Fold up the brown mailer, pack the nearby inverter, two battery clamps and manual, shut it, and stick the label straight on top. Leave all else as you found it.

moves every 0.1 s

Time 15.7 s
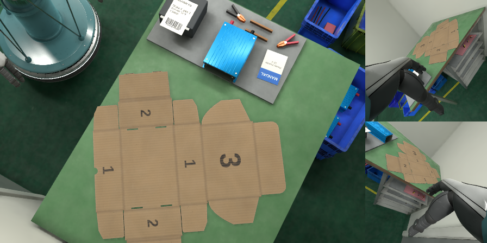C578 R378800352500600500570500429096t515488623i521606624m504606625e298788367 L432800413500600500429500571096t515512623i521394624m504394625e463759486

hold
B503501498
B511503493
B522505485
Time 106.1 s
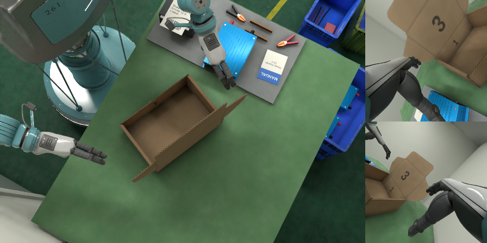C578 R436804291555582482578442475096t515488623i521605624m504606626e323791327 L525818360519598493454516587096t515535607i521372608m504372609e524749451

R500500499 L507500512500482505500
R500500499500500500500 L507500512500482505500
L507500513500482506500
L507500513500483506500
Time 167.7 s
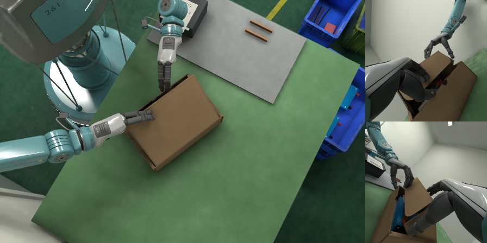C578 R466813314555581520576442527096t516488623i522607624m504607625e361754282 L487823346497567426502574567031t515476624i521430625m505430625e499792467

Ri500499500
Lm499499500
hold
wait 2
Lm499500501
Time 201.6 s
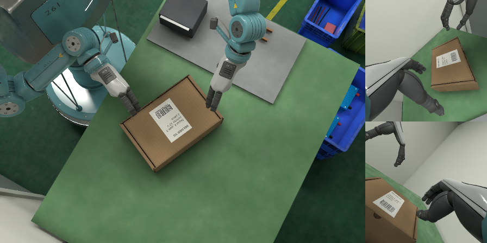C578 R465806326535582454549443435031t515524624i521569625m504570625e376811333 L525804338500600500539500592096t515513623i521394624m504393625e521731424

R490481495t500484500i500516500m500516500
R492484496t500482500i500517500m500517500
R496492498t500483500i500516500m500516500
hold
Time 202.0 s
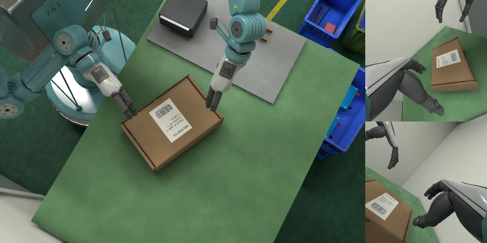C578 R462800324535582454549443434072t515503625i521591626m504591625e376811332 L525804338500600500539500592096t515513623i521394624m504393625e521731424

hold
hold
hold
hold
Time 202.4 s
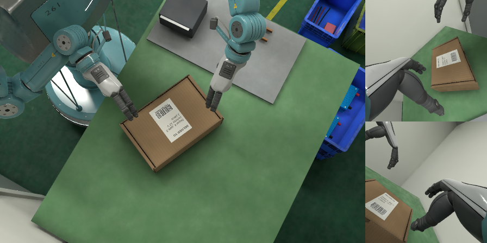C578 R462800324535582454549443434083t515498624i521595625m504596625e376811332 L525804338500600500539500592096t515513623i521394624m504393625e521731424

hold
hold
hold
hold
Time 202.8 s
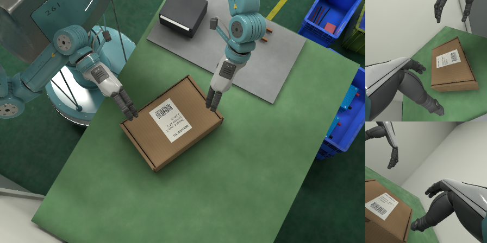C578 R462800324535582454549443434083t515497624i521595625m504596625e376811332 L525804338500600500539500592096t515513623i521394624m504393625e521731424

done
